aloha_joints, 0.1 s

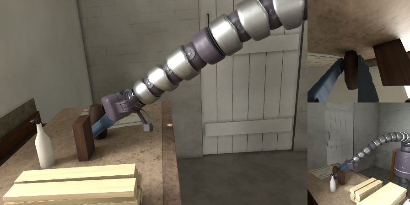R joints 5 29 7 8 18 1 -20, 931 -265 37, 78 -25 -58, 31 95 0, 51. Torso joints 234. Camera 693 523 367, 5 -95 -30, -100 -2 -8
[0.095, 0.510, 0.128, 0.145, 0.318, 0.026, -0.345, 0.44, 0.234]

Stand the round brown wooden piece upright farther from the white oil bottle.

[0.085, 0.510, 0.134, 0.143, 0.316, 0.028, -0.347, 0.36, 0.234]
